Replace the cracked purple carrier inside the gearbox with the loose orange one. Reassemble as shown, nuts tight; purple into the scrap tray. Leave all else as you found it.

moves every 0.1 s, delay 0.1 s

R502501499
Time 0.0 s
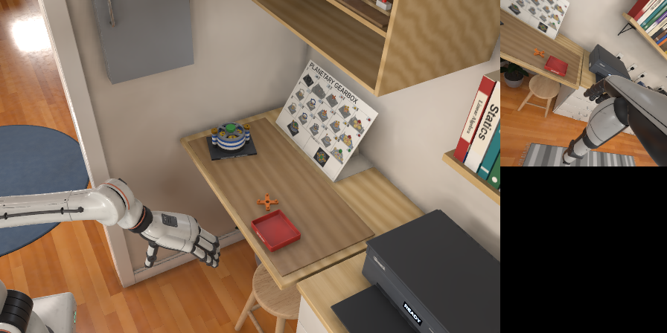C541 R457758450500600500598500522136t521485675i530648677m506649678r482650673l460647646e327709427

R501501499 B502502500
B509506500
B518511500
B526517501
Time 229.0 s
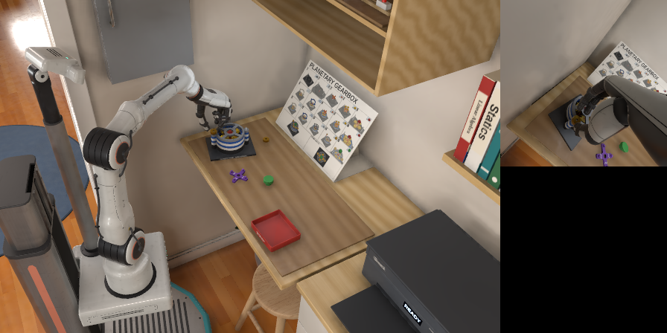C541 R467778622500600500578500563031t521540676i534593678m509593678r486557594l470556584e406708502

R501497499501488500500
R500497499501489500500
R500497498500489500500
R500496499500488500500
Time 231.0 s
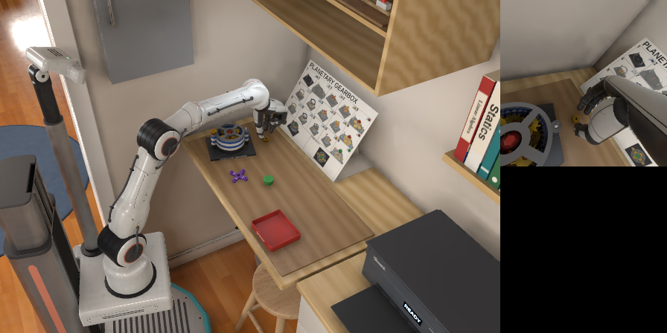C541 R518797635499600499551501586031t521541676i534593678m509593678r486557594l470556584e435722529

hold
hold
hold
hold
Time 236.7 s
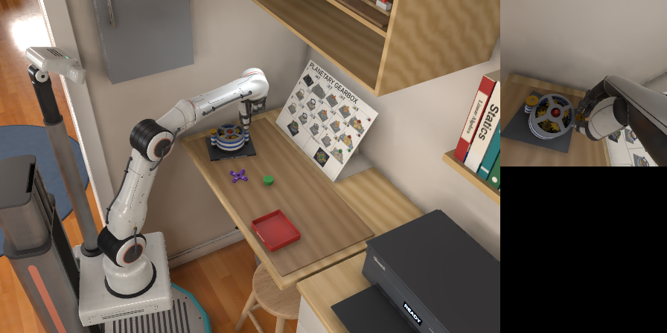C541 R498781629500600500495500600014t521547677i534582678m509584678r485561580l469559572e432718523

R500502498500500499500
R500502499
R499502499
R499503499
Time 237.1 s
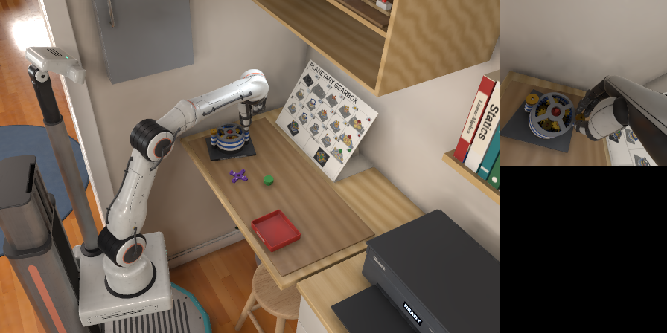C541 R498782629500600500495500600014t521547677i534582678m509584678r485561580l469559572e432718523

R499502499
hold
hold
hold
R500500499500513500500
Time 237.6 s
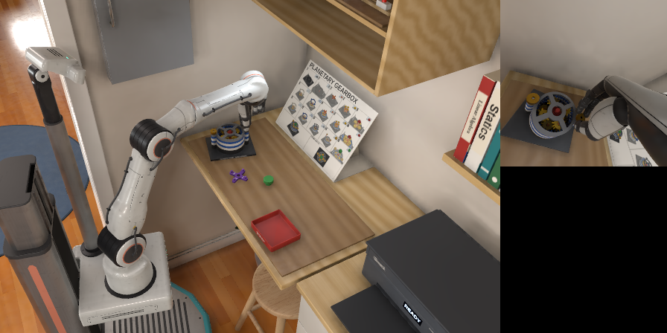C541 R498783629501600500495500600014t521547677i534581678m509584677r485561580l469559572e432718523

R500499499500526500500
R499499499501530500500
R499499499501529499500
R499499499500528499500
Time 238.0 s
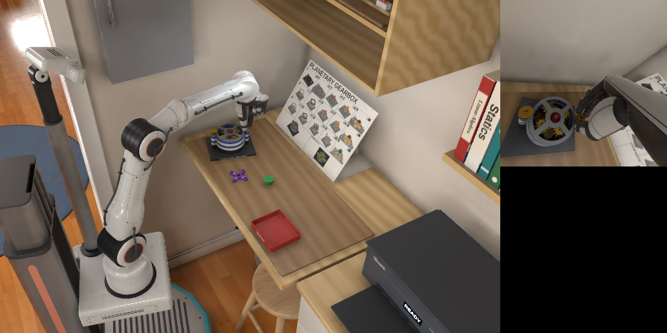C541 R498783629499600500526500597014t521547677i534581678m509584677r485561580l469559572e426715519

R499499499500527499500
R499499499500527499500
R499499499500528499500
R499499499500528499500t502514497m499493498
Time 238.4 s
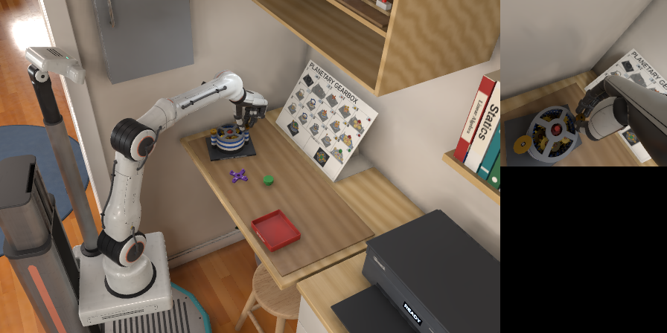C541 R498783629499600500563500577014t520547677i534582678m509584677r485561580l469559572e420713517

R499499499499528499500
R499499500499522499500
hold
hold
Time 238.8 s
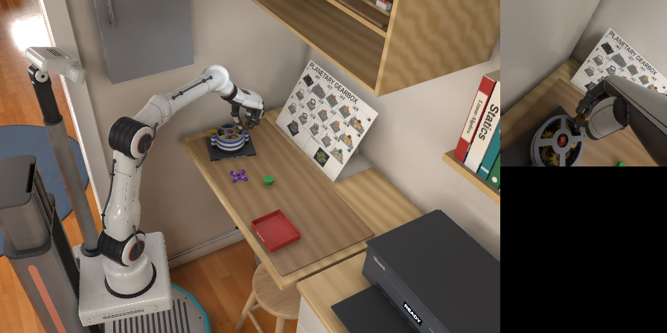C541 R498783629500600501588500547014t520547677i534582678m508584678r485561580l469559572e418713520

hold
R500499499500500500500
hold
Rt501507498i500496499m500496498
Rt500501500i500501500m500500501
Rt500499500m500501500
Rt500499500i499502500m500502500
Rt500498500i500502500m500502500
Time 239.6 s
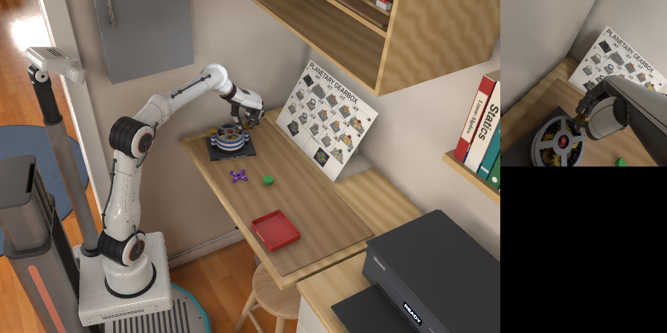C541 R498783629500600500589499545017t520545678i534583678m508585678r485561580l469559572e419713520

Rt500498500i500503500m500503500
Rt501494499i500509499m500508499r500497504l501498504
Rt501496499i500507500m500506499r501496505l500498504
Rt501498499m501503500r500498509l501497508
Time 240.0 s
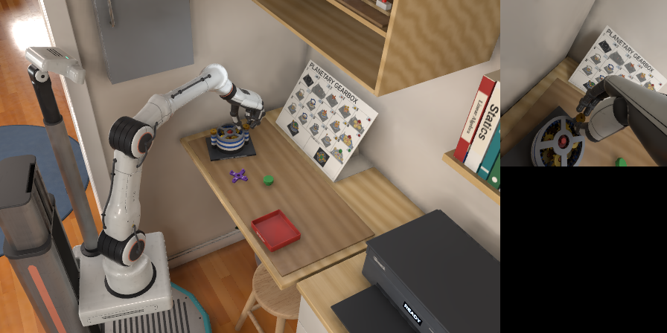C541 R498783630500600501589499545027t520541677i534589678m508591678r485559582l469558574e419713520

Rt501500500r500500506
R506499495500499500500r500500504l501500505
R517499488500496500500r500500503l501500502
R512499497500495501500r500500503l500500503
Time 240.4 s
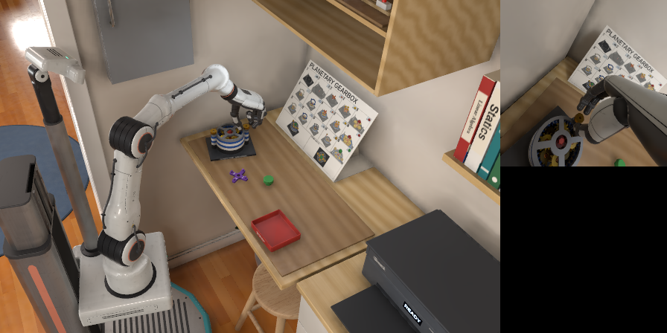C541 R500783628500600500588499547030t521540677i534592678m509592678r486558590l469556581e419713520

R492499523500495501500t500501500r500500503
R475499527500494500500r500500503l500500502
R469499507500494499500t507507499
R485498480501494499500
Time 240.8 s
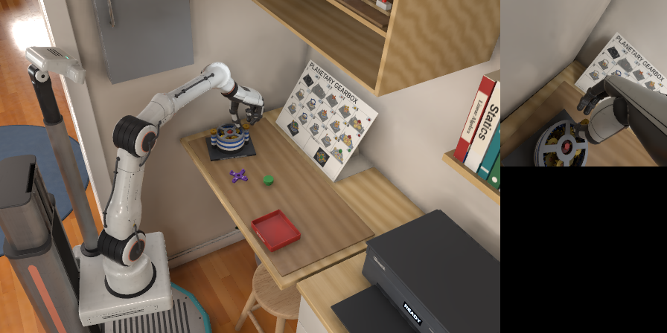C541 R496784635500600499584501554031t520539677i534592678m509592678r486558593l469556584e420715523

R510497463501494500500t501501500
R527499469500495501500m499494498
R528500493500495501500m499492498
R513501518500495501500t499500500i498493499m500499500
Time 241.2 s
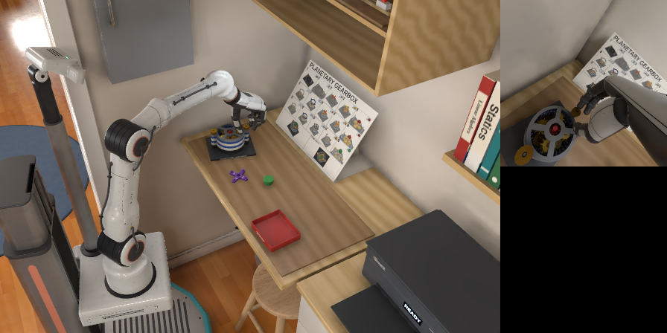C541 R501783624500600500579500562031t522541677i534595679m509592678r486558594l469556585e417712515

R486500533500495500500i500498499
R470499524500494499500m500501500
R469498501501494499500t507507499i500501500
R489498478501495500500
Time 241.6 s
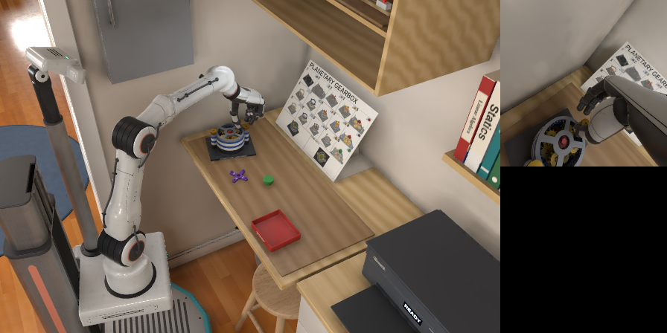C541 R495784634500600499573501569030t520540677i534591678m509592678r486558594l469556585e420714521

R516498466501495500500t501501500
R531500474500494501500
R529500498500495501500t499499500m499493498
R510501519499495501500i499494499m500499500
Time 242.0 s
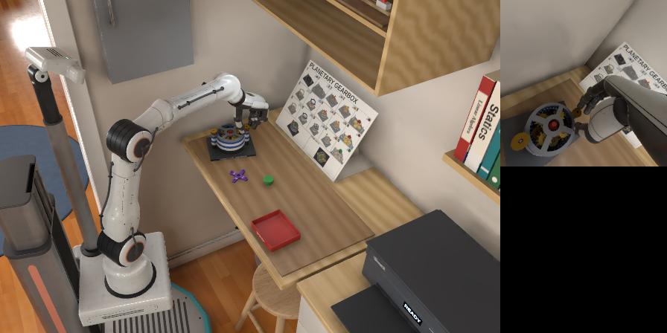C541 R502783625500600500566500575030t522542677i534595679m509592678r486558594l469556585e419712514

R481499530499494500500
R466498519500495499500i500499500
R469499496501495499500t507508500
R492499475501494500500t503504500i500501500
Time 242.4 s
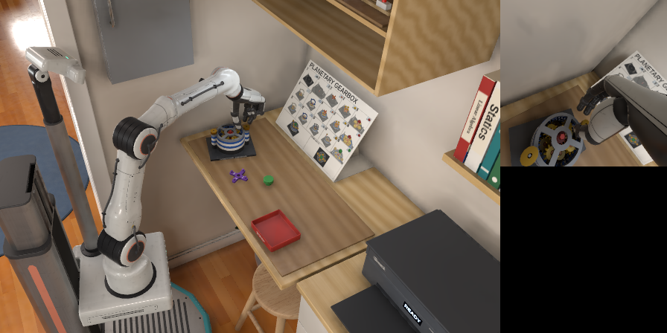C541 R494784633500600499559501580031t520539677i534591678m509592678r486558594l469556585e421714520

R522498468501494501500t501501500
R536499481500495501500
R530500503500495501500m499492498
R506500520500495500500i499494499m500498499
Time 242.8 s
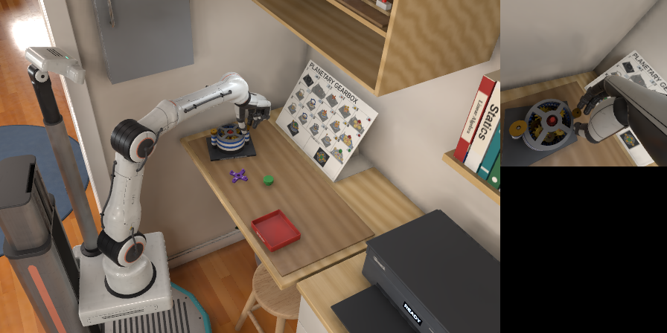C541 R503783625499600500552500586030t522541677i534594679m509592678r486558594l469556585e421713515

R475500526500494500500i500498500
R463498513500494499500m500501500
R470499491501495499500t507508499i500501500
R496499475501495500500
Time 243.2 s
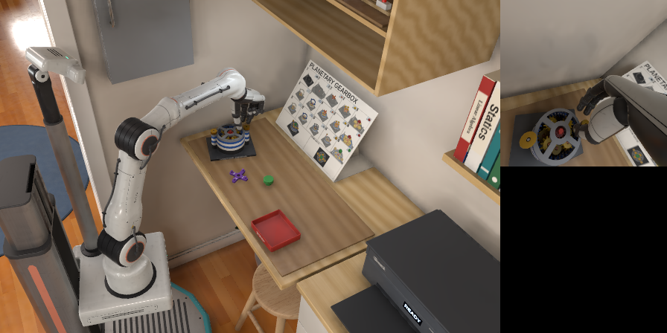C541 R494784633500600499544501590030t521540677i534591678m509592678r486558594l469556585e423714520

R527498473501495501500t500501500
R538499487500494501500
R528501508500494501500t499499500m499493498
R501501521499495500500i499496499m500498500
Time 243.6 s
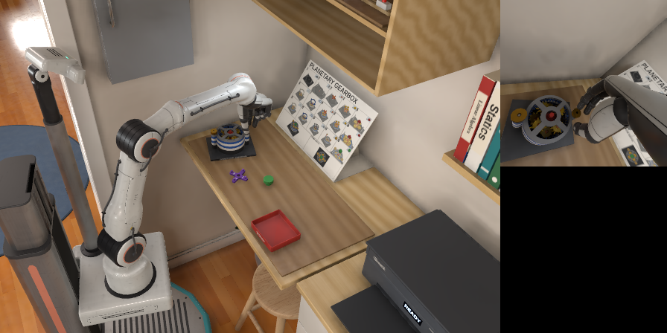C541 R503783626499600500535500594030t522541677i534594678m509593678r486558594l469556585e424714517

R470499521500495500500
R461497506501495499500
R472498486501495499500t508508500
R501499474500495500500t503505500m500501500
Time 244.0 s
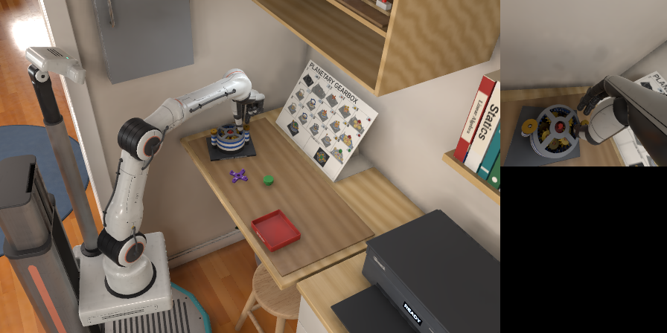C541 R493784632500600500527500596031t520539677i533592678m509591678r486558594l469556585e425715520

R531499477500494501500t501501500
R540500493500494501500m499497499
R525501513500495501500m499493498
R497501521499495500500m500498499
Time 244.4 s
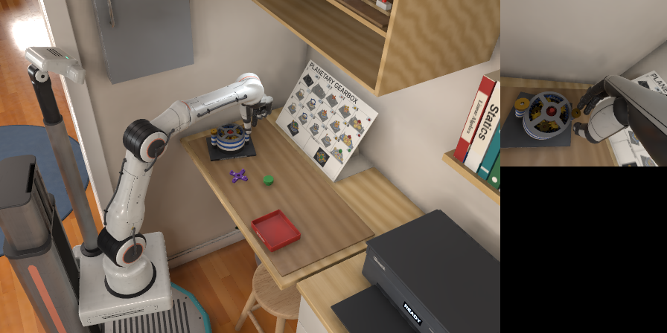C541 R504783627500600500518500598030t522541677i534593678m509593678r486558594l469556585e428715519

R467500516500494500500
R460498499501494499500m500501500
R473498481501495500500t507508499
R505498476500495500500
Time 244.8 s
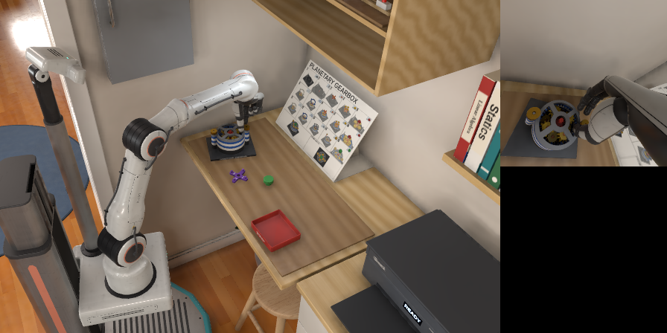C541 R493784631500600500509500600031t521539677i533592678m509592678r486558594l469556585e427716521

R535499484500494501500t500501500
R540501501500494501500
R522502517499495501500m500495499
R493501520499495500500m500499500
